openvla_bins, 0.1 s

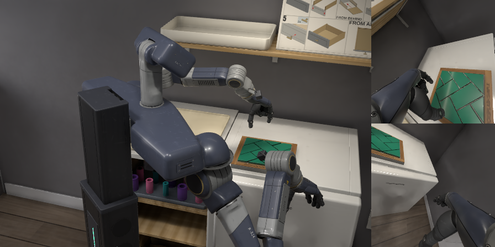R 343 257 1384, -1 89 46, 84 -24 48, 96, tips 15 -12 123, 21 106 124, 4 106 125, -13 107 122, -28 104 102. L 291 -5 1763, 0 89 46, -88 22 -42, 48, tips 15 -4 124, 15 -89 125, 6 -44 74, -10 -40 65, -21 -39 58. Base. Camera 1808, 1 -89 -46

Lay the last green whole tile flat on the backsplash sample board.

128 128 128 128 128 128 255 128 128 128 128 128 128 128 128 128 128 128 128 128 128 128 116 130 122 128 128 128 127 128 128 128 128 128 128 128 128 128 128 128 128 128 128 128 128 128 128
